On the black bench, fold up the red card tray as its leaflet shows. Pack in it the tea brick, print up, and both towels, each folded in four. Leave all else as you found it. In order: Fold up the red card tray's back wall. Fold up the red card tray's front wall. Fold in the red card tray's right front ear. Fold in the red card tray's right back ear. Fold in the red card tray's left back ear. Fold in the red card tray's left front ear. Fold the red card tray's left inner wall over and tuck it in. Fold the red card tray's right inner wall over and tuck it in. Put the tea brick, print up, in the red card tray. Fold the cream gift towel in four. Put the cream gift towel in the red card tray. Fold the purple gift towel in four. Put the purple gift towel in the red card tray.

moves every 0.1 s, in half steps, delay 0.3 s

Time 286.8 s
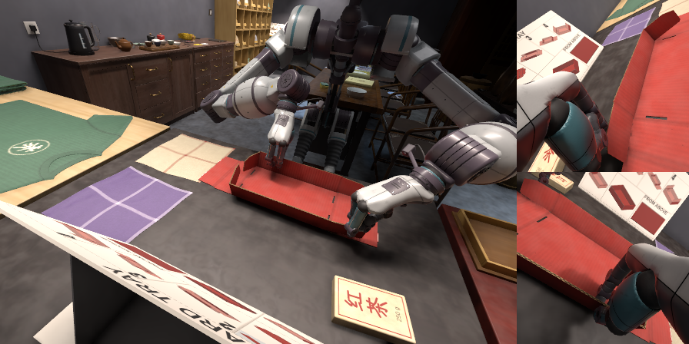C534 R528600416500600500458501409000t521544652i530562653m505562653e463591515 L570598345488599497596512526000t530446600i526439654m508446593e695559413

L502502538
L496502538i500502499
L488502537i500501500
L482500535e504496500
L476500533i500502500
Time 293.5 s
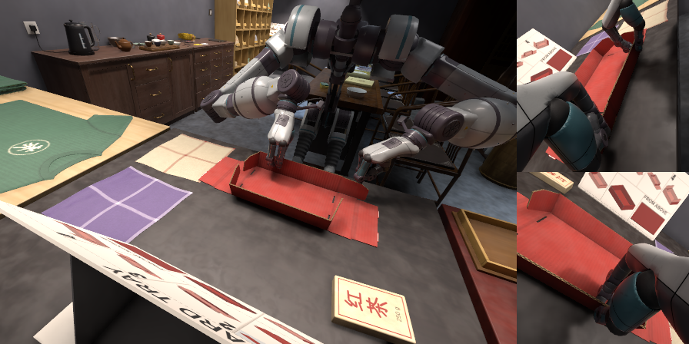C534 R528600416500600500458500409000t521544652i529562653m506562654e464591515 L591598392488599497596512526000t530446600i526440654m508446593e730549435

L469502474
L463502478
R500506500 L461502482
L460502490
R500508500 L460500498
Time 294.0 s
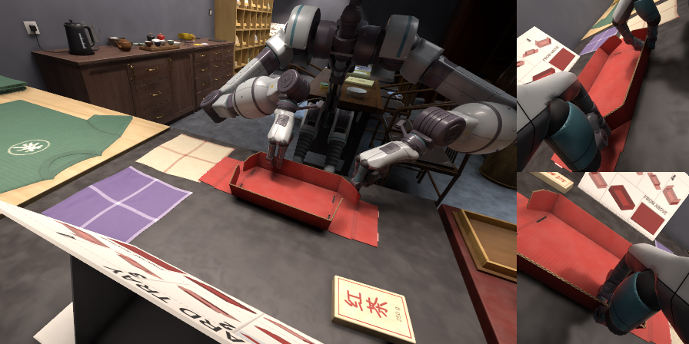C534 R528600416500600500458500409000t521544652i529562653m506562654e464591515 L584598385488599497596512526000t530446600i526441654m508446593e723553429

L460500504
L460500508i500499500
L461500512
L463500516
R500506500 L469502523i500498501
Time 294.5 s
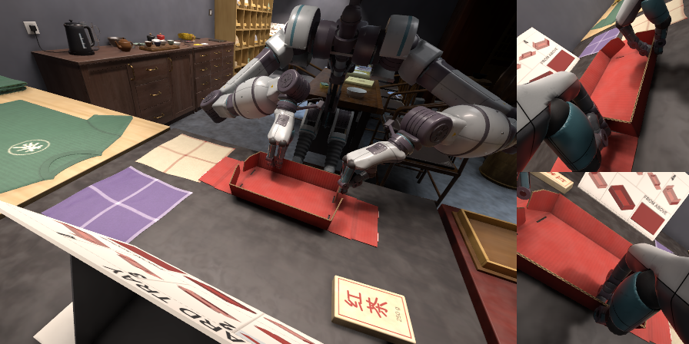C534 R528600416500600500458500409000t521544652i529562653m506562654e464591515 L574599384488599497596512526000t530446600i526441654m508446593e714557424

L473502529
L478500531
L485500529i499499500
L491500524
L493500520
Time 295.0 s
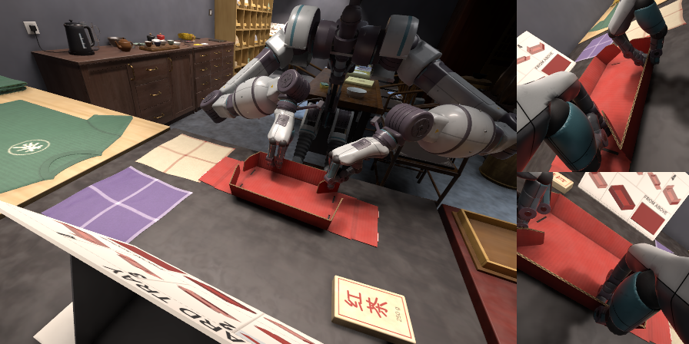C534 R528600416500600500458501409000t521544652i529562653m506562654e464591515 L567598390488599497596512527000t530446600i526440654m508446593e709561422

hold
R500508500
hold
hold
hold
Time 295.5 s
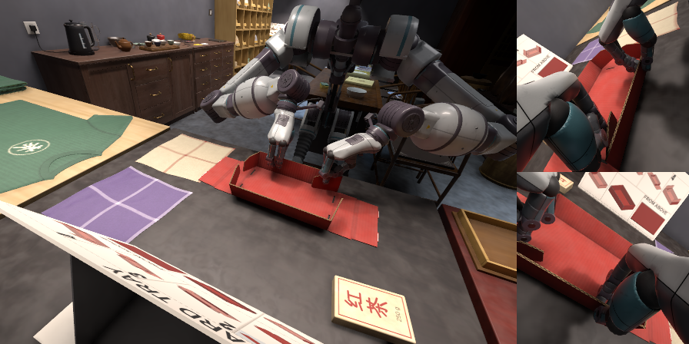C534 R528600416500600500458500409000t521544652i529562653m506562654e464591515 L565598394488599497596512527000t530446600i526440654m508446593e708562422

hold
L500502500
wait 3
L503500488
L507500476
L514500467
L522502463e514482501
L530500467
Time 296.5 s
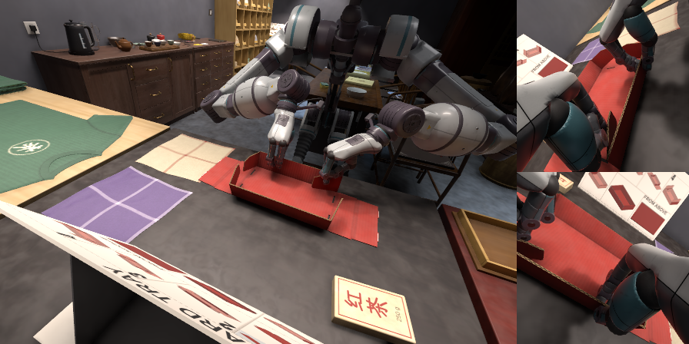C534 R528600416500600500458500409000t521544652i529562653m506562654e464591515 L566598392488599497596512527000t530446600i526440654m508446593e708562422

L537498474i500499500
L541496480
R500506500 L545494480
L545488478500506504500
L547482476500512506500
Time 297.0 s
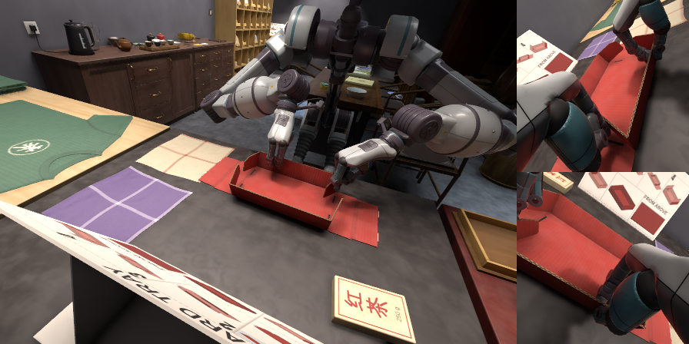C534 R528600416500600500458500409000t521544652i529562653m506562654e464592515 L574598385488599497596512527000t530446600i526441653m508446593e714557424

L549472474500518510500
L547460472497518512500
L545454474498518510500
L539452476500516508500
L531460479500514506500
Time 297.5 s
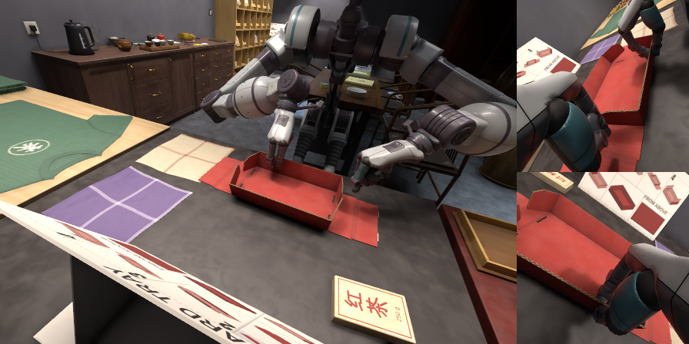C534 R528600416500600500458500409000t521544652i529562653m506562654e464592515 L586591379481598497597520515000t530446600i526441653m508446593e724551429

R498508500 L523470483500510506500
L512484491
Rt502519494 L504494496
hold
hold
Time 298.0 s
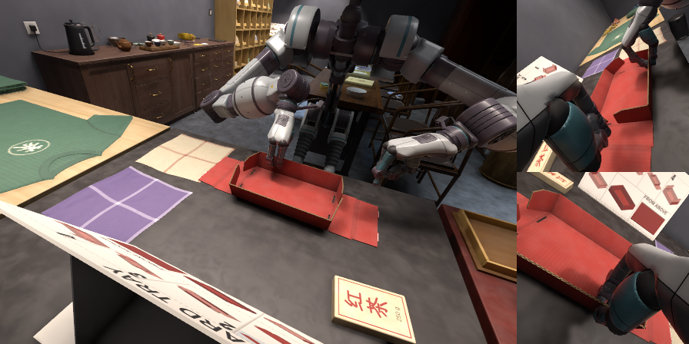C534 R528600416500600500458500409000t521544652i529562653m506562654e464592515 L593583375475597498597525506000t530446600i526441653m508446593e727548431

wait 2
Lt500499509i499488503m500500505
Lt498508534i498469506m499496525
Lt494537552i498449504m498469551
Lt493564540i503444498m498441552
Lt494557517i506462496m499431533
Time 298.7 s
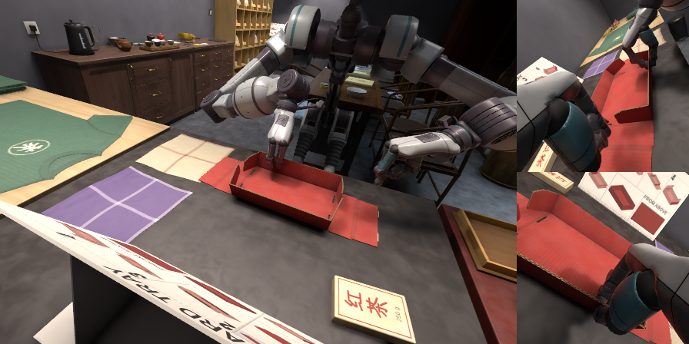C534 R528600416500600500458500409000t521544652i529562653m506562654e464592515 L593583375476597498597524506000t529446605i526436655m508446596e727548431

Lt498532501i504477495
Lt499511498i502487496m500478500
Lt500504499m500493499
hold
hold
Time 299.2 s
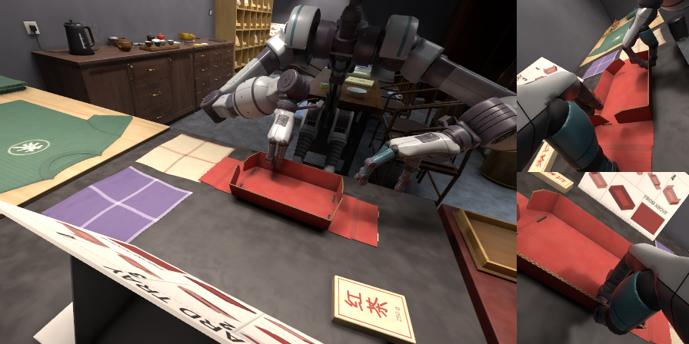C534 R528600416500600500458500409000t521544652i529562653m506562654e464592515 L593583375476597498597524506115t522511653i529377655m506374655e727548431

hold
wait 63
L500500496500502502500t500494501i501498499m500502500
L502502494502504502500t500490501i501501499m500505500
R500508498 L504502492502506504500t500488501i501504499m500509500
L504504492502508504500t500489500i500505498m500510500e500500500
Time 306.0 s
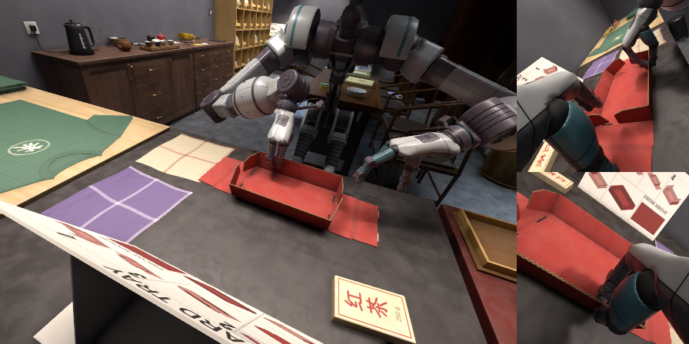C534 R528600416500600500458500409000t521544652i529562653m506562654e464592515 L593583375476597498597524506119t522513652i529375655m506370654e727548431

L504504490500510506500t500489500i500505498m500511500
R500508500 L504504490500510506500t499489500i500506499m500511500
L504508492502510506500t500489500i500507500m500511500
L506508490502508506500t500489500i500510500m500511500
L506506490500508506500t500489500i500510500m500511500
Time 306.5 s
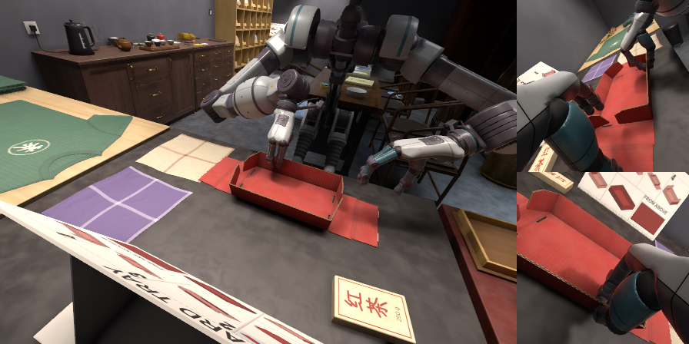C534 R528600416500600500458500409000t521544652i529562653m506562654e464591515 L593583373472596500596528500091t522495653i530384654m506384654e727549431

L506508490500508506500t500490500i500511500m500511500
L504510492500510504500t500491500i500511500m500511500
R500506500 L504510492502510504500t500492500i500511500m500511500
L506508492502510506500t500493500i500511500m500510500
R500508500 L508510494502510506500t500499500i500505500m500505500
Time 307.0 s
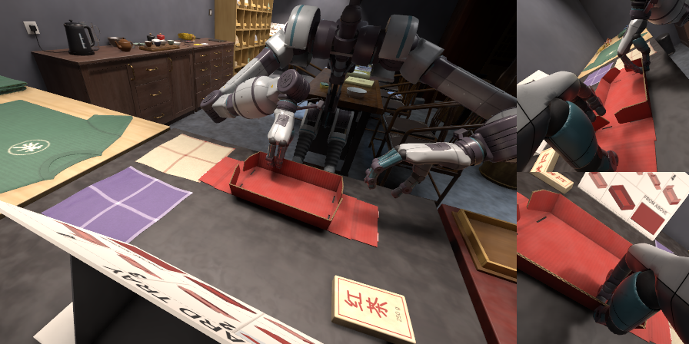C534 R528600416500600500458500409000t521544652i529562653m506562654e464591515 L595585372467594503594534493058t521479653i530400654m506401654e726552431

L508510494500508506500t500498500i500504500m500503500
L506510494500508506500
L506512494502508506500t501488498i500508499m500504499
L506514496502510506500t500499500i500501500m500501500
L506518496502510504500t500494499i500504500m500502500
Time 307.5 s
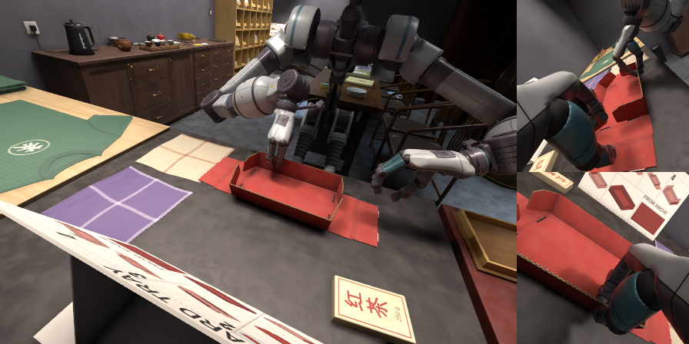C534 R528600416500600500458500409000t521544652i529562653m506562654e464591515 L596587371462592506591538485040t521472653i530411654m506412654e724555431

L508520494502508506500t499505501i500497501m500499501
L508522494502508506500
L508522496502508506500
L506524496504510504500e490512498
L508526496504508506500e490512498
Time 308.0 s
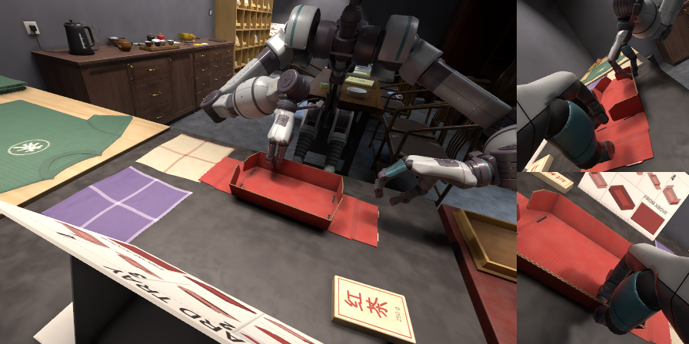C534 R528600416500600500458500409000t521544652i529562653m506562654e464591515 L598590370458590511587544479033t521468653i530415655m506414654e723559432

L508526494502508506500
Rt502520493m500493497 L508524496500506504500
L504518496500506502500
L502514498502504502500
L500510498
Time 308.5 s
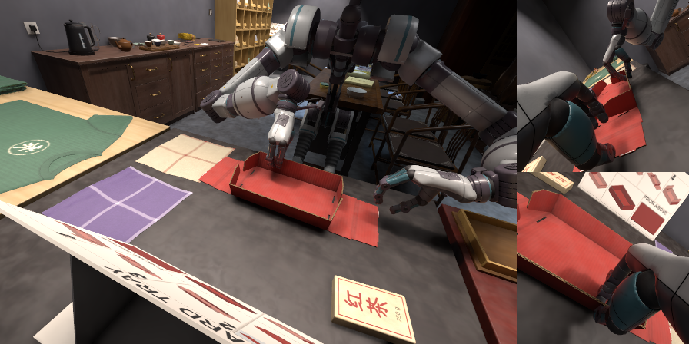C534 R528600416500600500458500409000t521544652i529562653m506562654e464591515 L600597369453587515583549473037t521471653i530413655m506414655e720563432

hold
hold
hold
R500500500t502523491i500488494m501491495
R500494500t503527489i500485493m501490494 L498502500
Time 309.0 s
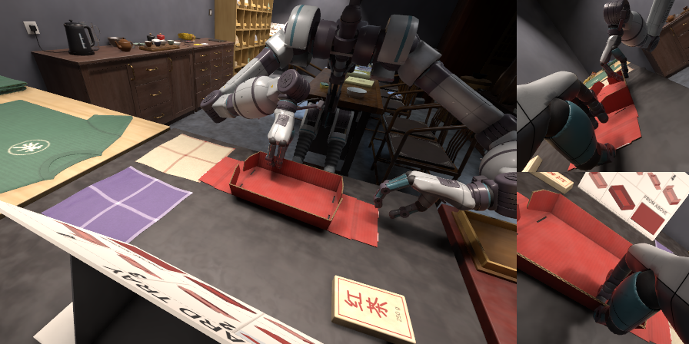C534 R528600416500600500458500409000t521544652i529562653m506562654e464591515 L601599369453587517582550472037t521471653i530413655m506414655e719564431

R500484498t503528489 L496504502
R500474500t502529488i498483492m501488494 L496506502
R500470500i496484493 L496506502
R500470500 L496506502
R500474500i499483492 L496506502
R500476500 L496506502
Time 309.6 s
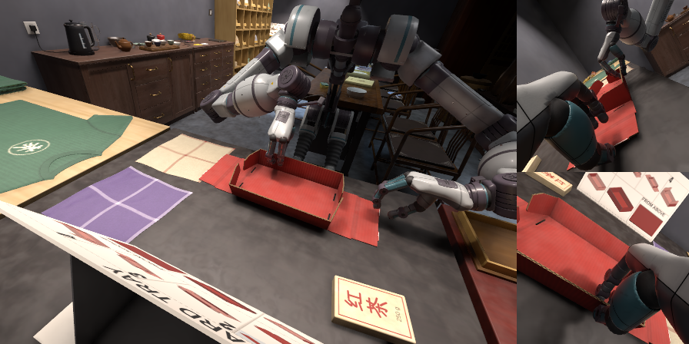C534 R528595416500600500458500409000t521545652i528562653m505562654e464590513 L600600369453587517582550472037t521471653i530413655m506414655e719565431

R500480498
R500484498i492486493 L498502502
hold
hold
Rt505529489i498483492
